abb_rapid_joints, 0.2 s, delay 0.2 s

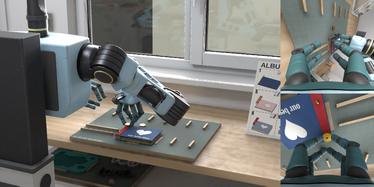R joints 39 36 -52 116 -130 106 163, 417 -139 857, 8 -2 -100, 24 97 0, 18, tips 18 -17 130, 19 17 131, -19 6 128, -19 -7 128. L joints 43 47 -58 112 -88 54 -45, 427 13 916, 3 -78 -62, -3 -62 78, 31, tips 19 23 131, 19 -24 131, -19 -24 131, -19 24 131. Torso joints 685. Base. Camera -1131 -885 1513, 87 40 -30, 41 -91 -1
T_ROB_R: MoveAbsJ [38.7,35.8,-51.6,115.8,-130.4,106.3,162.6], vmax, fine, tool0;
T_ROB_R: g_MoveTo 18.1;
T_ROB_R: Set_thumb [17.7,-17.3,130.5];
T_ROB_R: Set_index [18.6,17.1,131.3];
T_ROB_R: Set_middle [-18.6,5.9,127.7];
T_ROB_R: Set_ring [-18.6,-7.3,127.7];
T_ROB_L: MoveAbsJ [43.4,46.7,-57.9,112.0,-88.2,54.0,-45.1], vmax, fine, tool0;
T_ROB_L: g_MoveTo 31.1;
T_ROB_L: Set_thumb [18.6,23.4,131.2];
T_ROB_L: Set_index [18.6,-23.9,131.4];
T_ROB_L: Set_middle [-18.6,-23.7,131.0];
T_ROB_L: Set_ring [-18.6,24.0,131.1];
Set_torso [685.4];
Set_base [0.0,0.0,0.0];

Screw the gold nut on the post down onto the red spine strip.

T_ROB_R: MoveAbsJ [38.7,35.8,-51.6,115.8,-130.5,106.4,162.8], vmax, fine, tool0;
T_ROB_R: g_MoveTo 27.9;
T_ROB_R: Set_thumb [17.5,-24.0,130.8];
T_ROB_R: Set_index [18.6,23.4,131.1];
T_ROB_R: Set_middle [-18.6,14.4,128.5];
T_ROB_R: Set_ring [-18.6,-15.6,128.7];
T_ROB_L: g_MoveTo 31.3;
T_ROB_L: Set_thumb [18.6,24.0,131.5];
T_ROB_L: Set_index [18.6,-24.3,131.7];
T_ROB_L: Set_middle [-18.6,-24.4,131.3];
T_ROB_L: Set_ring [-18.6,24.2,131.4];
Set_base [0.0,-0.1,0.0];
